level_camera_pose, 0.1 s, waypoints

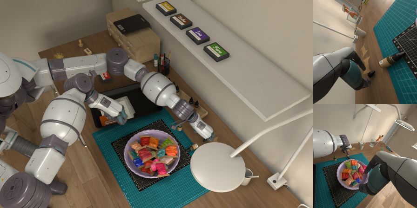R -180 1038 808, 6 99 13, 91 -1 -42, 26, tips 21 26 153, 22 90 155, 9 54 93. L 271 1313 911, 31 88 36, -75 -1 66, 20, tips 22 -30 153, 22 -86 155, 9 -54 92. Camera 1359, 0 76 65, 100 0 0
R455760452506599513591499458026t500500500i500500500m500500500 L568828478531588536425499566020t500500500i500500500m500500500

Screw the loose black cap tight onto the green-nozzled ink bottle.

R455760452506599512591499459026i499500500m500501500 L568834477531588535426500567019i500501499
